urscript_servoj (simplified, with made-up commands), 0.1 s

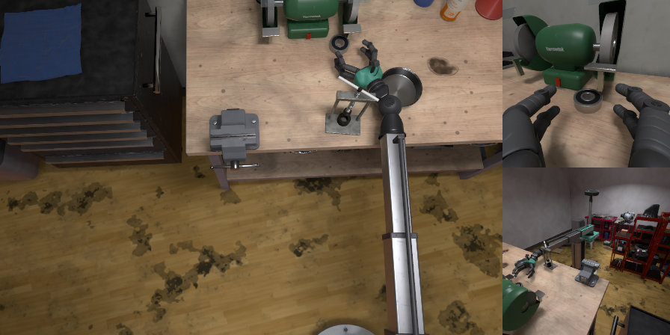R joints 91 248 286 70 -27 17, 137 -1234 64, 42 -89 -15, -91 -42 0, 88, tips 18 -52 147, 18 52 147, -18 52 147, -18 -52 147. Torso joints 672. Camera 460 -496 1255, 2 -26 -97, -100 -1 -1
servoj([1.5866, 0.248, 0.286, 1.2281, -0.4781, 0.3045])
rq_move(77)
set_thumb([0.018, -0.052, 0.147])
set_index([0.018, 0.052, 0.147])
set_middle([-0.018, 0.052, 0.147])
set_ring([-0.018, -0.052, 0.147])
set_torso([0.672])

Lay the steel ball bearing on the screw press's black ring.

servoj([1.5872, 0.250, 0.288, 1.2086, -0.4862, 0.3208])
set_thumb([0.018, -0.053, 0.147])
